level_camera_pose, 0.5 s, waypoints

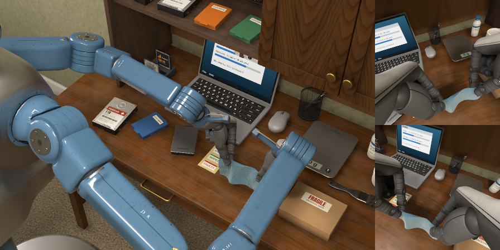R 197 1334 1069, -44 90 1, 49 23 84, 0, tips 21 55 177, 24 75 179, 9 65 89, -15 62 79, -32 60 72. L 97 1326 1132, 18 92 -35, -49 -23 -84, 0, tips 22 -55 177, 23 -75 179, 9 -64 89, -15 -61 79, -31 -60 72. Camera 2204, -2 72 69, 100 3 0
R549833517456590501549523584000t500500500i500500500m500500500r500500500l500500500 L524832533518592465451477416000t500500500i500500500m500500500r500500500l500500500

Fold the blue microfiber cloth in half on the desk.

R550836518456590497549527583000t502518494i503481493l501500500 L525834534516591462451474417000t504464485i507536483r500499500l501501500
